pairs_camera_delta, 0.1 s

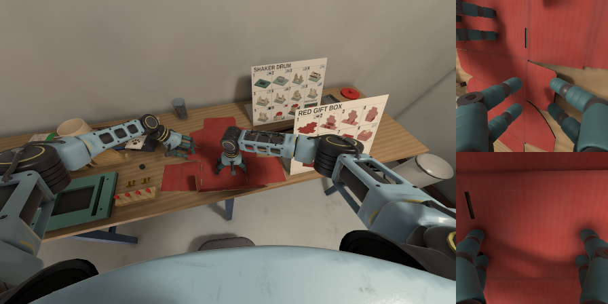R 14 76 715, 0 56 83, -100 7 -4, 112, tips 19 -65 131, 19 65 131, -19 65 131, -19 -66 131. L -181 -8 722, 55 42 72, -83 38 42, 32, tips 18 29 131, 19 -19 130, -19 -20 130, -19 28 131. Base. Head -5 56. Camera 651, 0 -56 -83

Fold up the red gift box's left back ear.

R: position x=+1 y=+7 z=+8 rotation rx=-0.3 ry=-0.3 rz=-0.3 grip=-12 thumb thumb_x=+0 thumb_y=+5 thumb_z=+2 index index_x=+0 index_y=-4 index_z=+1 middle middle_x=+0 middle_y=-1 middle_z=+1 ring ring_x=+0 ring_y=+7 ring_z=+3 | L: position x=+13 y=-6 z=-8 rotation rx=-0.5 ry=-3.5 rz=+2.4 grip=-6 thumb thumb_x=+0 thumb_y=-5 thumb_z=-1 index index_x=+0 index_y=+0 index_z=+0 middle middle_x=+0 middle_y=+0 middle_z=+0 ring ring_x=+0 ring_y=-8 ring_z=-1 | base forward=+0 left=+0 turn_left=+0.0
